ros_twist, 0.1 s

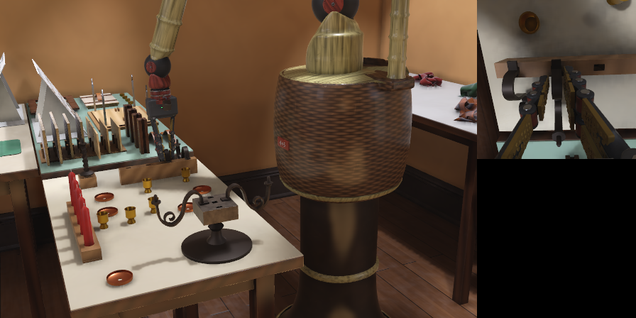R 441 -337 836, 0 7 -100, 100 -5 -1, 21. Base. Camera 958 1289 1378, -41 -86 -32, -90 44 -3

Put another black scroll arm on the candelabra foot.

twist: {linear: {x: 0.000, y: 0.000, z: 0.000}, angular: {x: 0.00, y: 0.00, z: 0.00}}
gripper: {position: 0.000}
cmd_vel: {linear: {x: 0.000, y: 0.000}, angular: {z: 0.00}}
